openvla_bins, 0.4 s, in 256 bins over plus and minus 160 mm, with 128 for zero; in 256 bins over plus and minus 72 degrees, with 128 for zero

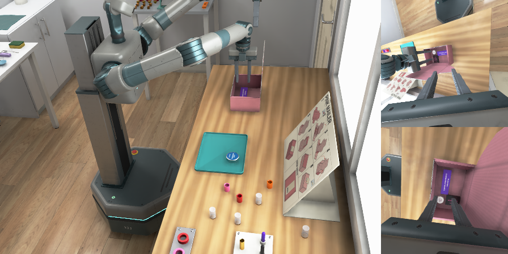R 257 -233 1902, 8 80 60, 98 5 -20, 45. L 327 -514 1944, -2 99 17, 20 -16 97, 46. Base. Camera 1104, -8 -79 -60

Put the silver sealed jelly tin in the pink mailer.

110 183 53 126 118 119 89 128 128 128 128 128 128 92 128 128 128
